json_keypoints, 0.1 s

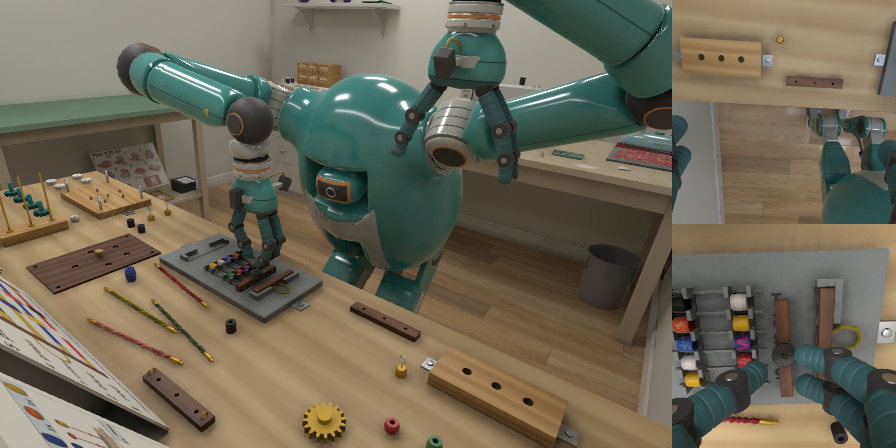R 407 21 69, 0 0 -100, -2 100 0, 18, tips 0 -20 145, 12 15 146, -12 15 146. L 340 322 294, 0 0 -100, 0 -100 0, 126, tips 0 75 145, 12 -74 147, -12 -74 147. Base. Camera 851 517 434, -73 -54 -42, -60 80 4
{"right": {"points": [407.3, 21.0, 188.9, 407.5, 2.2, 68.8, 406.8, 40.3, 68.9], "thumb": [0.0, -19.9, 144.7], "index": [11.5, 15.3, 145.7], "middle": [-11.5, 15.3, 145.7]}, "left": {"points": [339.5, 321.6, 413.6, 339.7, 248.5, 293.7, 339.5, 394.6, 293.6], "thumb": [0.0, 75.1, 145.4], "index": [11.5, -74.0, 146.6], "middle": [-11.5, -74.0, 146.6]}, "base": [0.0, 0.0, 0.000]}

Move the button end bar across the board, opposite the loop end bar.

{"right": {"points": [407.8, 19.8, 170.1, 408.7, -1.8, 50.2, 407.5, 40.4, 50.0], "thumb": [0.0, -21.1, 145.4], "index": [11.5, 18.7, 146.3], "middle": [-11.5, 18.7, 146.3]}}
